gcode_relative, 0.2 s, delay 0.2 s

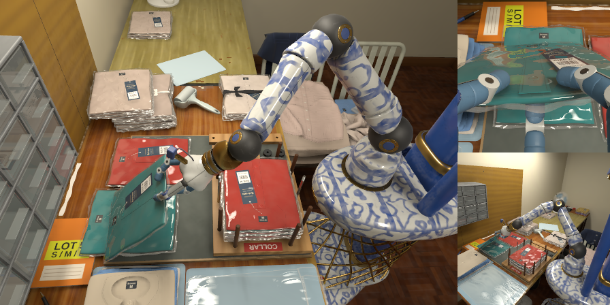R 687 90 206, 76 -4 -65, -36 -85 -38, 31, tips 0 -34 147, 31 14 147, -2 3 141. Base. Camera 609 549 856, -12 -66 -74, -99 11 5

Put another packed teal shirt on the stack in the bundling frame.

G91 G1 X-6.4 Y-0.4 Z49.5 A0.3 B4.7 C-1.2 S33.5
M100 (thumb) 0.0 -2.1 -0.6
M100 (index) 7.3 -0.7 2.4
